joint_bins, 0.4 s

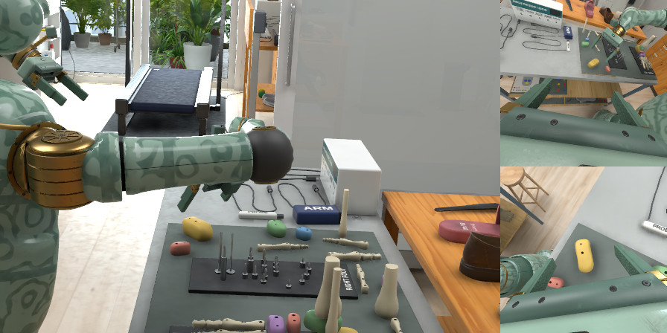R joints 105 37 -102 91 -80 59 -57, 556 -71 103, 6 58 -81, 100 -9 1, 110. L joints 51 79 -16 115 -82 80 -47, 462 284 278, 37 -73 -57, -86 -51 9, 110. Torso joints 273. Base. Camera -525 -1144 635, 72 63 -28, 67 -74 6

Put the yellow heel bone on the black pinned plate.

119 128 126 128 124 119 129 121 128 128 128 128 128 128 128 255 128 128 128 128
